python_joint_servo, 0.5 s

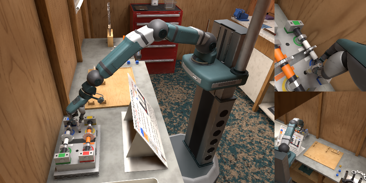R joints -10 64 61 17 0, 792 150 153, 0 0 -100, 98 18 0, 0, tips 15 36 124, 16 58 125, 7 45 63. Torso joints 759. Base. Camera 736 914 846, -25 -78 -58, -96 29 2
arm.servo_j([-0.182, 1.122, 1.067, 0.302, 0.001])
arm.gripper.move(0.000)
arm.move_thumb(0.015, 0.036, 0.124)
arm.move_index(0.016, 0.058, 0.125)
arm.move_middle(0.007, 0.045, 0.063)
torso.move(0.759)
base.move(0.000, 0.000, 0.000)

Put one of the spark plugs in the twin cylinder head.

arm.servo_j([-0.181, 1.152, 1.060, 0.279, 0.000])
arm.move_thumb(0.017, 0.047, 0.121)
arm.move_index(0.018, 0.047, 0.122)
